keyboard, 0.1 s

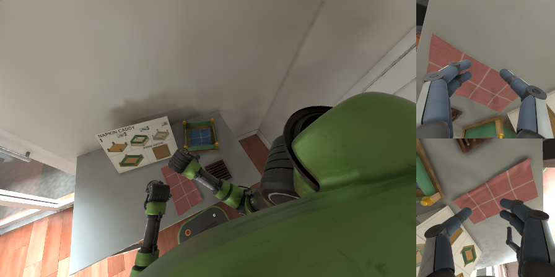R -128 742 291, -3 100 -2, 10 -2 -99, 50, tips 0 -34 146, 12 33 147, -12 33 146. L -256 842 169, 4 100 2, -83 2 56, 50, tips 0 34 146, 12 -33 147, -12 -33 147. Base. Camera 1726, 0 84 54, 100 0 0

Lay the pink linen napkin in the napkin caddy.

R> d1 f23 s2 q3 L> d6 f1 w13 e7
